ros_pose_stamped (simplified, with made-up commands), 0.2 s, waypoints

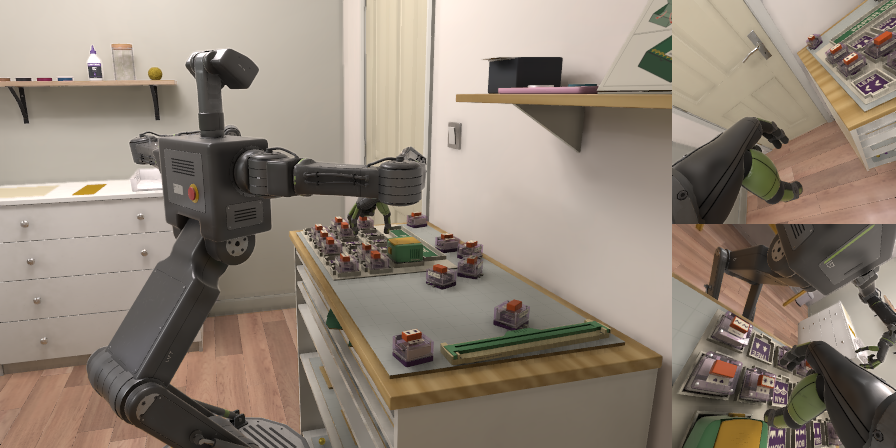R 358 -244 965, 19 17 -97, -66 75 0, 69, tips 15 4 125, 24 89 126, 7 89 126, -10 41 65, -21 39 59. L 421 360 1001, 0 0 -100, -94 34 0, 60, tips 15 -9 125, 24 -84 125, 7 -84 126, -10 -41 66, -21 -39 59. Base. Camera -673 -1222 1339, 66 71 -24, 73 -68 -1
right_pose: {position: {x: 0.3577, y: -0.2436, z: 0.9654}, orientation: {x: -0.351, y: 0.928, z: 0.045, w: 0.117}}
right_gripper: {position: 0.0695}
right_thumb: {thumb_x: 0.0152, thumb_y: 0.0045, thumb_z: 0.1247}
right_index: {index_x: 0.0241, index_y: 0.0891, index_z: 0.1258}
right_middle: {middle_x: 0.0067, middle_y: 0.0888, middle_z: 0.1256}
right_ring: {ring_x: -0.0100, ring_y: 0.0414, ring_z: 0.0649}
right_little: {little_x: -0.0210, little_y: 0.0391, little_z: 0.0593}
left_pose: {position: {x: 0.4212, y: 0.3599, z: 1.0006}, orientation: {x: -0.573, y: 0.820, z: -0.001, w: 0.001}}
left_gripper: {position: 0.0599}
left_thumb: {thumb_x: 0.0151, thumb_y: -0.0094, thumb_z: 0.1246}
left_index: {index_x: 0.0238, index_y: -0.0844, index_z: 0.1255}
left_middle: {middle_x: 0.0069, middle_y: -0.0843, middle_z: 0.1256}
left_ring: {ring_x: -0.0099, ring_y: -0.0406, ring_z: 0.0656}
left_little: {little_x: -0.0210, little_y: -0.0391, little_z: 0.0595}
base: {forward: 0.0000, left: 0.0000, turn_left: 0.000}

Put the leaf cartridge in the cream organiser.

right_pose: {position: {x: 0.3685, y: -0.2938, z: 0.9654}, orientation: {x: -0.278, y: 0.955, z: 0.029, w: 0.100}}
right_thumb: {thumb_x: 0.0153, thumb_y: 0.0046, thumb_z: 0.1247}
right_index: {index_x: 0.0241, index_y: 0.0897, index_z: 0.1257}
right_middle: {middle_x: 0.0066, middle_y: 0.0895, middle_z: 0.1255}
right_ring: {ring_x: -0.0100, ring_y: 0.0407, ring_z: 0.0655}
right_little: {little_x: -0.0207, little_y: 0.0392, little_z: 0.0594}
left_pose: {position: {x: 0.4212, y: 0.3600, z: 1.0001}, orientation: {x: -0.573, y: 0.820, z: -0.001, w: 0.001}}
left_gripper: {position: 0.0598}
left_thumb: {thumb_x: 0.0150, thumb_y: -0.0097, thumb_z: 0.1247}
left_index: {index_x: 0.0237, index_y: -0.0842, index_z: 0.1255}
left_middle: {middle_x: 0.0069, middle_y: -0.0841, middle_z: 0.1256}
left_ring: {ring_x: -0.0099, ring_y: -0.0406, ring_z: 0.0649}
left_little: {little_x: -0.0214, little_y: -0.0391, little_z: 0.0588}
base: {forward: -0.0001, left: -0.0002, turn_left: 0.000}
